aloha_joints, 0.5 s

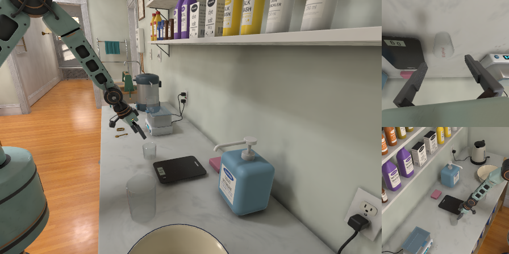R joints 29 31 0 121 14 0 -16, 515 -270 146, 39 -22 -89, 46 89 -2, 80. Torso joints 236. Camera -199 -826 544, 86 35 -38, 39 -92 3
[0.505, 0.549, -0.004, 2.120, 0.251, 0.003, -0.284, 1.00, 0.236]

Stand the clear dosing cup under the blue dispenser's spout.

[0.565, 0.639, 0.061, 2.129, 0.255, -0.151, -0.266, 1.00, 0.236]
